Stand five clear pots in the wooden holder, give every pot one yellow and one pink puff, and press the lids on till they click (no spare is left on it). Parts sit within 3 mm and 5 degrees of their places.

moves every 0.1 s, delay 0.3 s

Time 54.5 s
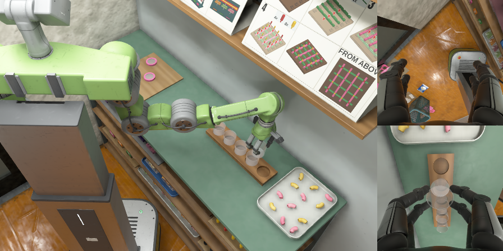C551 R571795458499600501422500438037t519473646i518527646m482527645r482472646e496746460 L304816525500600500600500497126t518574647i518426647m482426647r482574647e345776465

R502536496
R500526499
R499514499
hold
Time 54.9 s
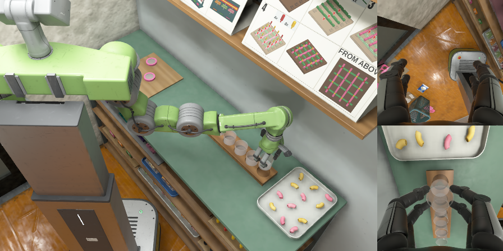C551 R575807452499600500422499438037t519473646i518527646m482527645r482472646e499751458 L304816525500600500600500497126t518574647i518426647m482426647r482574647e345777465

hold
hold
hold
hold
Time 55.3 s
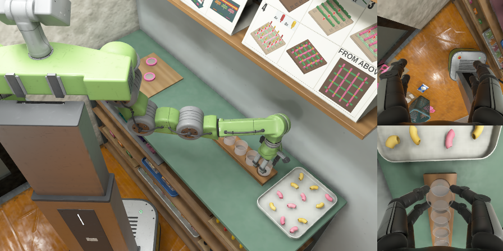C551 R575813452500600500422500438037t519473646i518527646m482527646r482472646e498753458 L304816525500600500600500497126t518574647i518426647m482426647r482574647e345777465

R499499500
hold
R498499500
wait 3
R500501500
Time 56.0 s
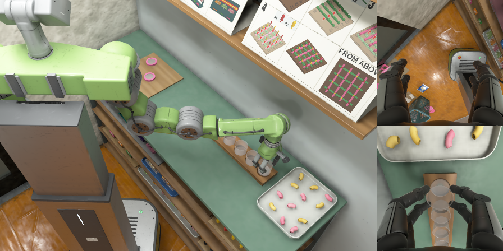C551 R575813452500600500422500438037t519473646i518527646m482527646r482472646e498753458 L304816525500600500600500497126t518574647i518426647m482426647r482574647e345777465

R500503500
R499505499
R499505499
R499506500
R499506500
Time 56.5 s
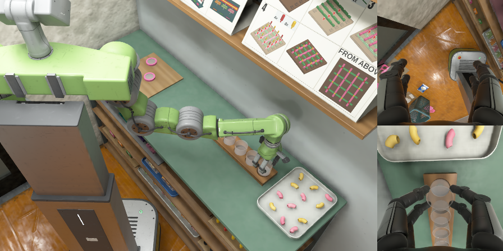C551 R575814452500600500422500438037t519473646i518527646m482527645r482472646e498753458 L304816525500600500600500497126t518574647i518426647m482426647r482574647e345777465

R499507500
R499506500
hold
hold
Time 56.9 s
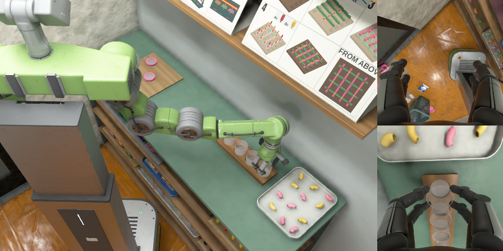C551 R575817452500600500422500438037t519473646i518527646m482527646r482472646e498755458 L304816525500600500600500497126t518574647i518426647m482426647r482574647e345777465

Rt499507499i501490498m501490498r501511498
Rt500502499i500497499m500497499r500504499
Rt500499500i500501500m500501500r500499500
Rt500499500i500501500m500501500r500499500
Rt500498500i500501500m500501500r500498500
Rt500497500i500502500m500502500r500498500
R499500499t500496500i500504500m500504500r500496500
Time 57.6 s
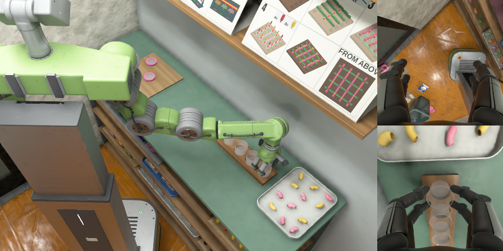C551 R575818452500600500422500438041t519472646i518529646m482529646r482471646e498755458 L304816525500600500600500497126t518574647i518426647m482426647r482574647e345777465

Ri500504500m500504500r500496500
Rt500498500r500498500
Rt500498501i500502501r500498501
R498497500i500502501m500501501
R497485502m500501501
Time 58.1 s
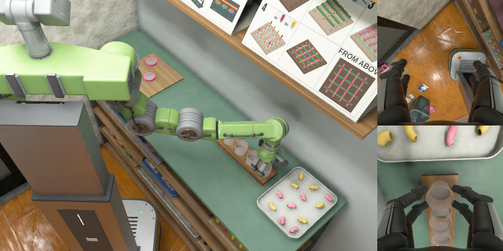C551 R575818452500600500422500438048t519468646i518532646m482532646r482467646e498755458 L304816525500600500600500497126t518574647i518426647m482426647r482574647e345777465

R494472505500499500500t499503500i500497500m500498501r500503500
R484470514500498500500t499508500i500491500m500492500r500509500
R473476524500498500500t499512500i500488500m500488500r500512500
R461488535500497501500t500512500i500488500m500488500r500512500
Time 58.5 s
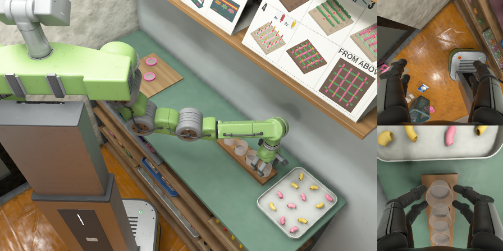C551 R574814452500600500422500438052t519466647i518534647m482534646r482466647e497754458 L304816525500600500600500497126t518574647i518426647m482426647r482574647e345777465

R452499543500496501500t500503499i500496499m500495499r500504499
R447505548500496501500t500507498i500490497m500490497r500510497
R447506548500496501500t500501500i500499500m500499500r500501500
R450506545500496501500t500505499i500494499m500494499r500506499
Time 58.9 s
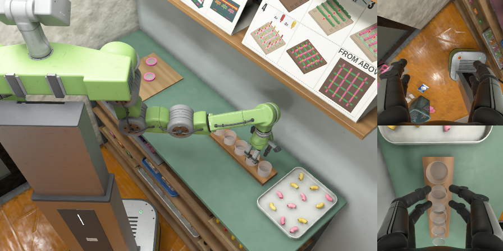C551 R562806464501600500424501435027t518479647i518522647m482522647r482478647e482756463 L304816525500600500600500497126t518574647i518426647m482426647r482574647e345777465

R455506540501496502500t500499501i500502501m500502501r500498501
R465504531501497502500t500502500i500497500m500497500r500503500
R476503521501498501500t500505499i500492498m500492498r500508498
R488501511t500499501i500501501m500501501r500499501
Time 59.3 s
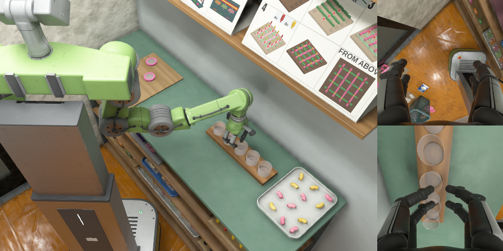C551 R541809483502600499428500430019t518482646i518518645m482518645r482482646e465761467 L304816525500600500600500497126t518574647i518426647m482426647r482574647e345777465

hold
R499500500t500496501
R499500499500500501500
hold
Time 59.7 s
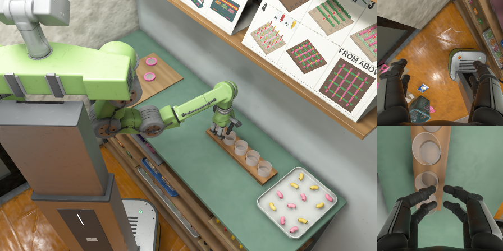C551 R532810491501600500430501429015t518484646i518515645m482515645r482485645e460762467 L304816525500600500600500497126t518574647i518426647m482426647r482574647e345777465

hold
R500500500
B496496500
B489489500
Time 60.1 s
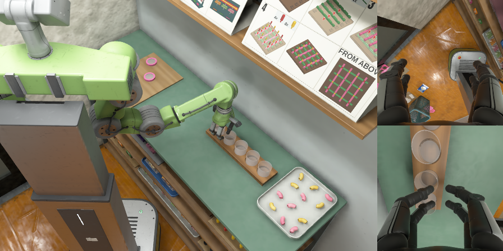C551 R532810491500600500430500429022t518481647i518518647m482518647r482481647e461762467 L304816525500600500600500497126t518574647i518426647m482426647r482574647e345777465

B480481500
B472474500
B465467501
B460462501
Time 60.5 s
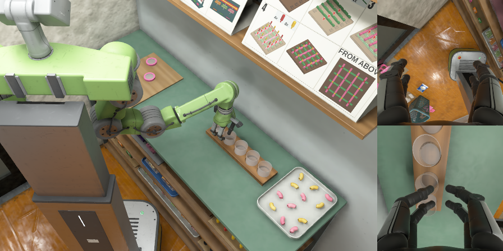C551 R535809488500600499430500429022t518481647i518519647m482518647r482481647e465762463 L307817522500600499600500497126t518574647i518426647m482426647r482574647e349777460

B455458501
B452455500
B451453500
B451453501
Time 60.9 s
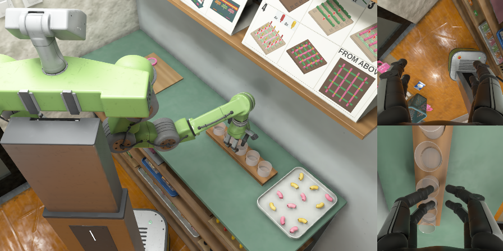C551 R551810470500600500430500428022t518481647i518519647m482518647r482481647e479762446 L323816504500600500600500497126t518574647i518426647m482426647r482574647e364777443

R500500499 B452454501
B454457501
B458461500
B463465500
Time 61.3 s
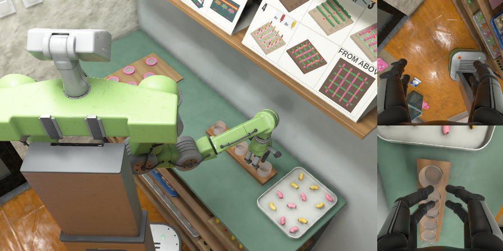C551 R570810449500600500430500428022t518481647i518519647m482518647r482481647e499762425 L342816482500600500600500497126t518574647i518426647m482426647r482574647e383777422

B470471500
B477479501
B485486501
hold
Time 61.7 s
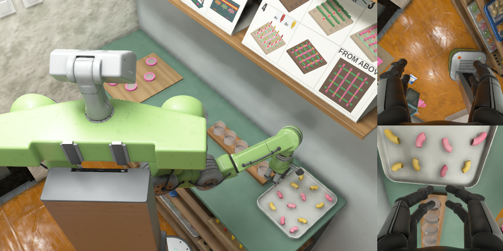C551 R585810432500600500430500428022t518481647i518519647m482518647r482481647e513762409 L357815465500600500600500497126t518574647i518426647m482426647r482574647e398777406

hold
hold
hold
hold
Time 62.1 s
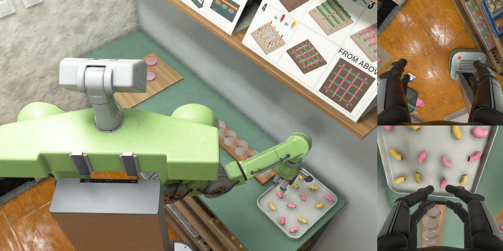C551 R588810429500600500430500428022t518481647i518519647m482518647r482481647e516762405 L360815461500600500600500497126t518574647i518426647m482426647r482574647e401777402

hold
hold
hold
hold
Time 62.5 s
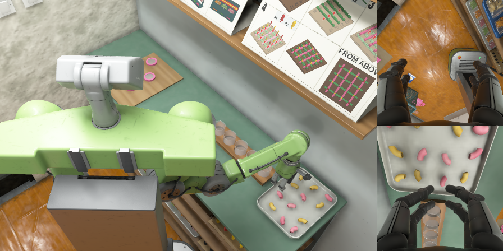C551 R588810430500600500430500428022t518481647i518519647m482518647r482481647e516762405 L359816462500600500600500497126t518574647i518426647m482426647r482574647e401777402

hold
R499510497500504500500t500498500i500502500m500502500r500498500
R499521493500507500500
R499528492500509500500t500499500
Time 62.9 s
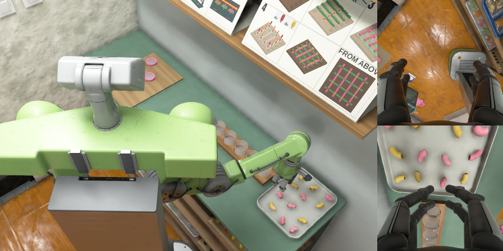C551 R588810429500600500430500428022t518481647i518519647m482518647r482481647e516762405 L360816462500600500600500497126t518574647i518426647m482426647r482574647e401777402

R499530492500509499500
R499527494500507499500
R499521496501504500500t500503500i500497500m500497500r500503500
R499512498501502500500t500505500i500495500m500495500r500505500
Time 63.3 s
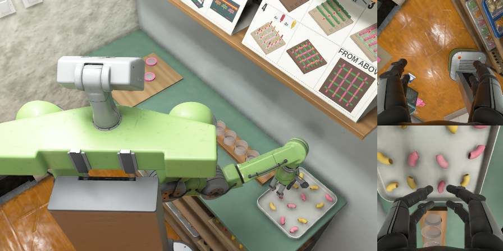C551 R588821427500600500422500437025t518479647i518520647m482520647r482479647e515767404 L360816462500600500600500497126t518574647i518426647m482426647r482574647e401777402

R499506499r500505500
Rt500505500i500495500m500495500r500505500
Rt500505500i500495500m500495500r500505500
Rt500505500i500495500m500495500r500505500
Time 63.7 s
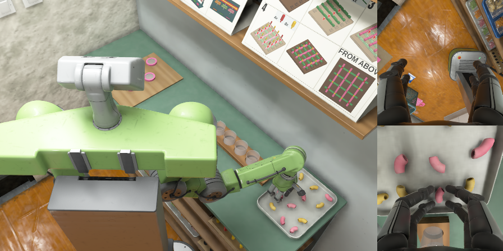C551 R587827426500600500420500440017t518484647i518517647m482517647r482483647e514770404 L360816462500600500600500497126t518574647i518426647m482426647r482574647e401777402

Rt500505500i500495500m500495500r500505500
Rt500505500i500495500m500495500r500505500
Rt500502499i500496498m500496498r500504498
Rt500505497i500491496m500491496r500509496
